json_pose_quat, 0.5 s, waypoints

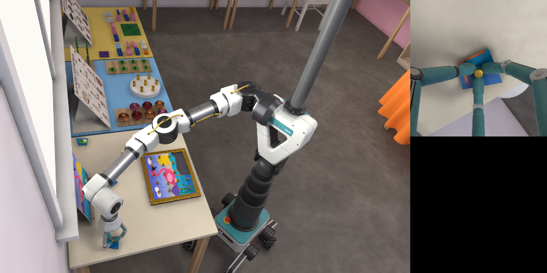R 739 -233 21, 0 0 -100, 5 100 0, 8, tips 0 -11 199, 9 6 199, -9 5 199. Base. Camera 1061 311 1328, -58 -39 -72, -67 72 16
{"arm": {"position": [0.739, -0.233, 0.021], "rotation": [0.000, -0.027, -1.000, 0.000], "gripper": 0.008, "thumb": [0.000, -0.011, 0.199], "index": [0.009, 0.006, 0.199], "middle": [-0.009, 0.005, 0.199]}, "base": [0.000, 0.000, 0.000]}

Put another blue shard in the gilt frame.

{"arm": {"position": [0.723, -0.236, 0.057], "rotation": [0.000, 0.008, -1.000, 0.000], "gripper": 0.000, "thumb": [0.000, -0.006, 0.198], "index": [0.002, 0.001, 0.197], "middle": [-0.003, 0.001, 0.197]}}
